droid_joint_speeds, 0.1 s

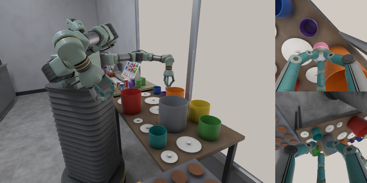R joints 121 -15 99 109 19 140 -57, 430 -310 364, 17 47 -87, -14 88 45, 28, tips 0 -22 146, 19 11 147, -19 11 147. L joints 91 58 -99 58 -116 99 -3, 541 546 153, 1 0 -100, 88 48 1, 14, tips 0 15 145, 13 -8 145, -13 -8 146. Torso joints 358. Base. Camera 772 -801 589, -35 87 -34, 93 36 -3

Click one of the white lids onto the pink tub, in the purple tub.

[0.00, 0.00, 0.00, 0.00, 0.00, 0.00, 0.01, 0.80, 0.000, 0.000, 0.000, 0.000, 0.000, 0.000, 0.000, 0.000, 0.000, -0.05, 0.19, 0.04, -0.03, -0.02, -0.01, 0.34, 0.88, 0.000, 0.000, 0.000, 0.000, 0.000, 0.000, 0.000, 0.000, 0.000, 0.000, 0.000, 0.000, 0.00]
